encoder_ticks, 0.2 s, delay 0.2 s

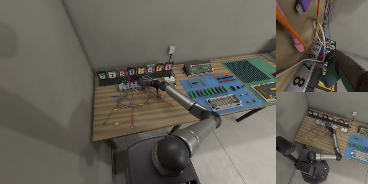R joints 68 110 83 91 -48 21 -138, 673 -23 59, 92 10 -38, -8 99 7, 4, tips 18 33 107, 19 59 108, 7 45 63, -10 43 55, -22 42 50. Torso joints 683. Base. Camera 14 137 762, 60 -12 -79, -19 -98 0
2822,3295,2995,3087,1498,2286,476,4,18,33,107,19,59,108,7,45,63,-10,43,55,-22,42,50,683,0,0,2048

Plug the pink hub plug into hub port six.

2800,3220,2938,3110,1470,2223,524,0,21,54,94,22,39,94,7,45,63,-10,43,56,-22,42,50,683,0,0,2048
